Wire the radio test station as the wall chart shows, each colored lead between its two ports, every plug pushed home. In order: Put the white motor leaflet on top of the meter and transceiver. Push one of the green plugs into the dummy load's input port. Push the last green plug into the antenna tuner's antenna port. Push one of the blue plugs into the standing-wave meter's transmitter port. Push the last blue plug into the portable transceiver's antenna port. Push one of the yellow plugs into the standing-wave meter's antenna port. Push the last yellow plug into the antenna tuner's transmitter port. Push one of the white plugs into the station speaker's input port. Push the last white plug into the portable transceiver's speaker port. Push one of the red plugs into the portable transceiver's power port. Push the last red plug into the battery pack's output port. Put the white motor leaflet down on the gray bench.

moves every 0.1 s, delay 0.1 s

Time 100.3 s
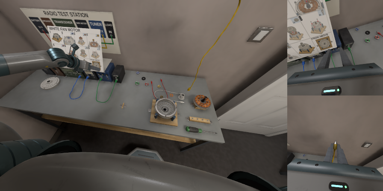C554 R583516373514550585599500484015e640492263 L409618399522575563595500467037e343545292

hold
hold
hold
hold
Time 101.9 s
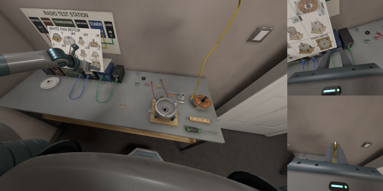C554 R583516373514550585599500484015e640492263 L409618399522575563595500467037e343545292

hold
hold
hold
hold
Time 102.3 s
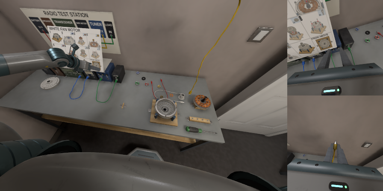C554 R583516373514550585599500484015e640492263 L409618399522575563595500467037e343545292

hold
hold
hold
hold
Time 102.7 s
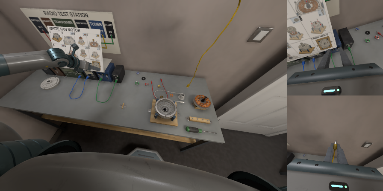C554 R583516373514550585599500484015e640492263 L409618399522575563595500467037e343545292

hold
hold
hold
hold
